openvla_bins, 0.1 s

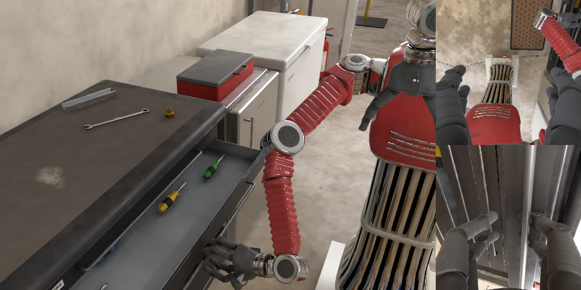R -25 309 1110, -86 4 51, -27 -88 -39, 31, tips 18 -24 147, 18 24 146, -18 24 147, -18 -24 147. L 384 -34 852, 1 85 52, -90 -23 37, 126, tips 18 74 147, 18 -74 147, -18 -74 147, -18 74 147. Camera 1558, 0 -85 -52

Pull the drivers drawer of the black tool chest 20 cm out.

128 128 128 128 128 128 33 128 128 128 128 128 129 128 128 128 128 128 128 128 128 128 128 128 128 255 128 128 128 128 128 128 128 128 128 128 128 128
